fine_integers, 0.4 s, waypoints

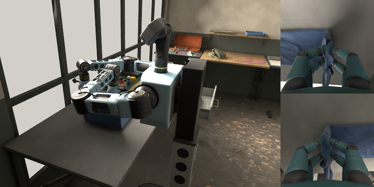R 546 -83 920, 0 -4 -100, -3 -100 4, 3, tips 19 -11 128, 19 8 127, -19 10 128, -19 -8 128. L 350 -81 919, 0 -4 -100, 0 100 -4, 1, tips 18 10 128, 19 -7 127, -19 -8 128, -19 10 129. Base. Camera -191 960 1512, 31 -86 -40, -94 -35 3
54586,-8297,92033,31054,-436,-64,278,1886,-1118,12789,1857,780,12722,-1857,964,12795,-1857,-846,12820,35038,-8065,91910,58,-31383,585,129,1834,1029,12795,1857,-720,12714,-1857,-835,12783,-1857,1030,12865,0,0,0

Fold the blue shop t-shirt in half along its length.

54549,-8291,92069,31015,-440,-87,0,1880,1081,11553,1857,-2302,10590,-1857,-2334,10460,-1857,2443,10463,34998,-8015,91971,58,-31387,555,0,1840,-1061,11617,1857,2268,10549,-1857,2420,10458,-1857,-2424,10373,-38,-10503,13
